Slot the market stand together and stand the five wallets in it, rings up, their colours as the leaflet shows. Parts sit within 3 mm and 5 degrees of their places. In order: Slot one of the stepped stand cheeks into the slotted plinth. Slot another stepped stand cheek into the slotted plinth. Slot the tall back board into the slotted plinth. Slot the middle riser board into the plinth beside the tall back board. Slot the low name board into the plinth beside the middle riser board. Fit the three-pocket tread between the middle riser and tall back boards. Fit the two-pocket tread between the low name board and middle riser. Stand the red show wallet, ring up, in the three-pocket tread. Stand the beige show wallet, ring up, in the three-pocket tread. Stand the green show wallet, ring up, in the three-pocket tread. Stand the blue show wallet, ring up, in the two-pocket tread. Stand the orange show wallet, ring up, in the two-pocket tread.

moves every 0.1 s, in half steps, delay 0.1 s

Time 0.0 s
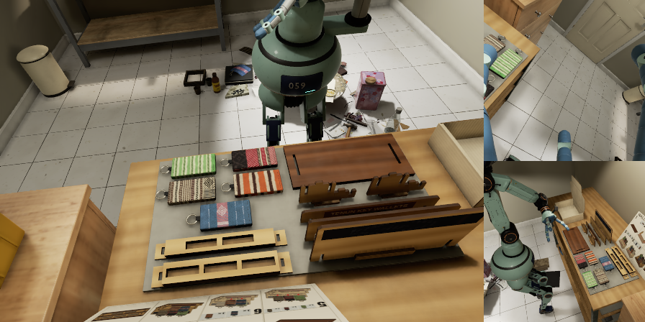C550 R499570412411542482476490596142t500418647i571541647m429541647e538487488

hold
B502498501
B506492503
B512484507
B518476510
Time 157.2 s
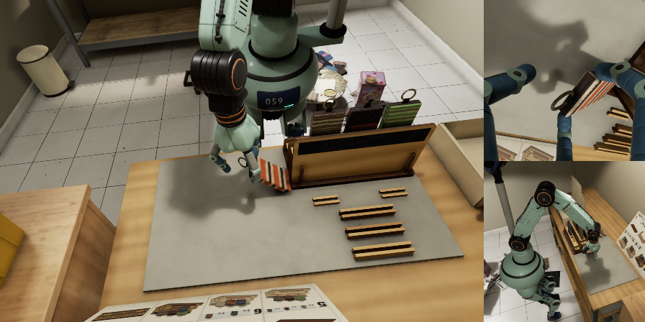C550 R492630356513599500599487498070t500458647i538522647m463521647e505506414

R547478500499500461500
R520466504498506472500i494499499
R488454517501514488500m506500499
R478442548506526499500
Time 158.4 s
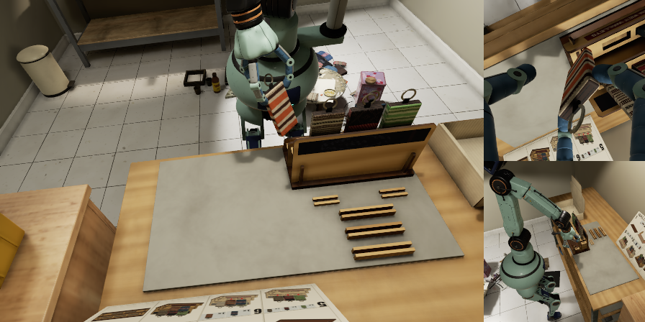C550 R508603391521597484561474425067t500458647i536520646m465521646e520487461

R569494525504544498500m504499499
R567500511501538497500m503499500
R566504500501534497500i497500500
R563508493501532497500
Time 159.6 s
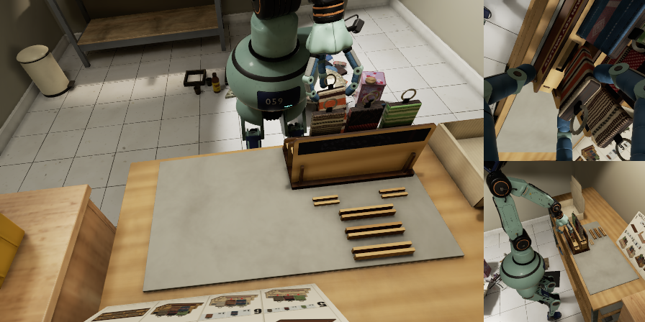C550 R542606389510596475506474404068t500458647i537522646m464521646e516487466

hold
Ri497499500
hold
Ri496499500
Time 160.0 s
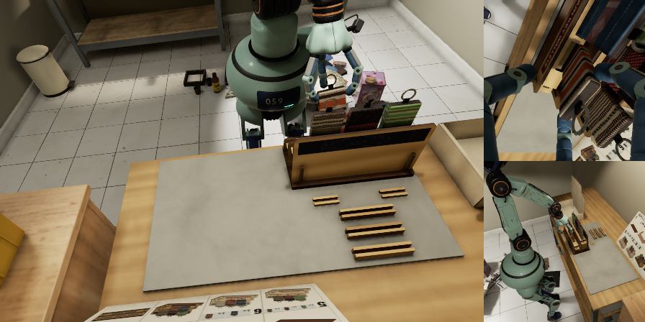C550 R542606389510596475506474404070t500458647i538521647m462521647e516487466

R499502503i495499500m504499500
R498510505500502500500
R497516508m505499500
R498514505
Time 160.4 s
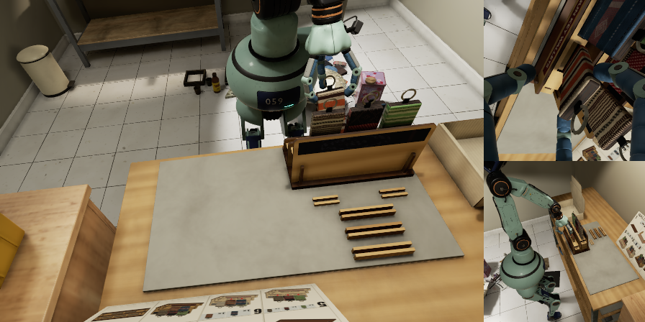C550 R542608390510596475506474404069t500458647i537521647m462521647e516487466

R498512501i495499499
R499512498m506499499
R500510500
R495504504i495500499
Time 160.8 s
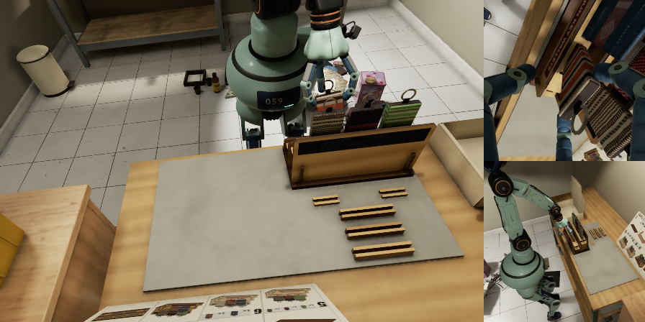C550 R541610390510596475506474404069t500458647i537521647m463521647e517487464

R493502508i494500499
R492502506
R495502503m506500499
R497504499
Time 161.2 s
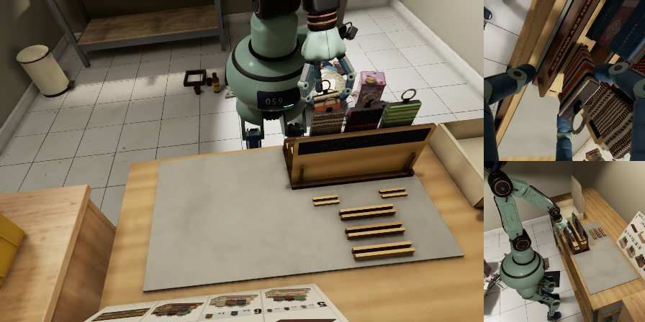C550 R540611391510596475505474404069t500458647i537521647m463521647e517487464

R501506493
R503506483i494499499m506499499
R506504475
R505504473
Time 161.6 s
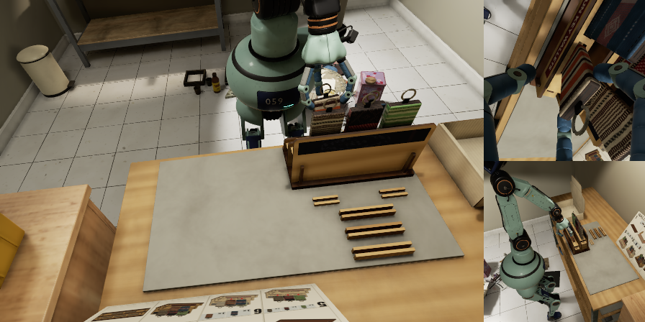C550 R540612389510596475505474404068t500458647i537521647m463521647e517487462

R504506476m506499499
R503506479
R501504484i494499499
R500500491m506500499
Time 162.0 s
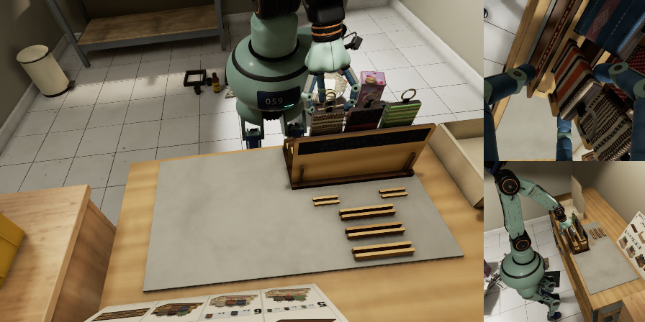C550 R541613384510596475506474404068t500458647i537521646m464521646e519488456

R499500498
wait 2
Ri494499500
Rm505499500
hold
Ri494500499
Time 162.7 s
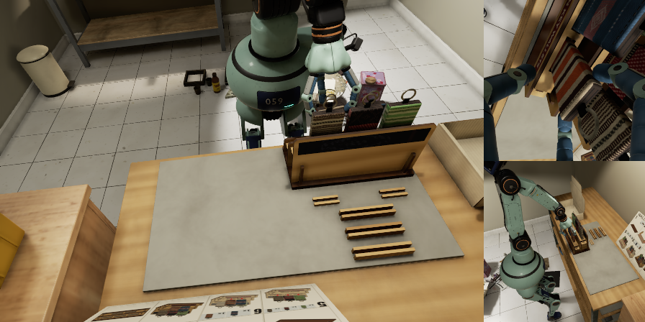C550 R541613383510596475506474404067t500458647i536521647m464521646e519488455

hold
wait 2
Rt500499500i496500499m504500499
Rt500494500i502503500m498503500
R501502502i503504500m497504500
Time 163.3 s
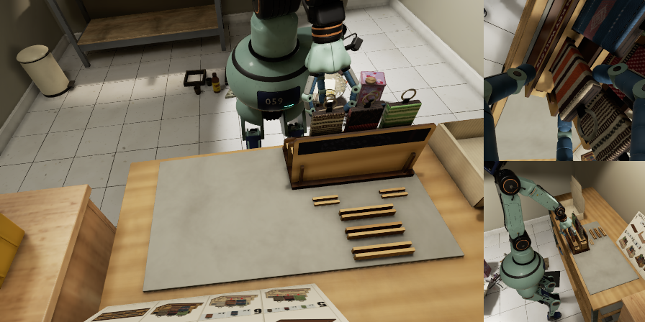C550 R541613383510596475506474404068t500458646i536521646m464521647e519488455

Rt500495500i504504500m496504500
R501498502i504502500m496502500
R499492503i504500500m496500500
R498482501
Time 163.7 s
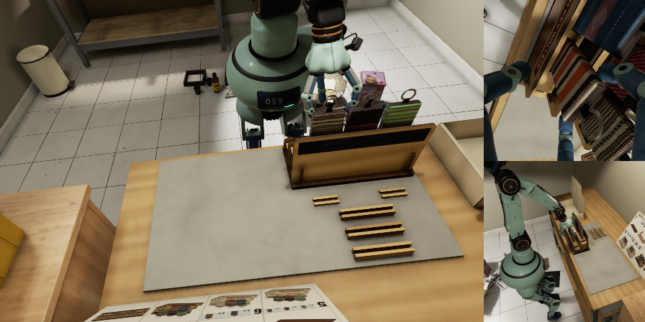C550 R541613383510596475505474404078t500452646i539525646m461525647e519488455

R500474500
R500470500
R500480500
R500492500
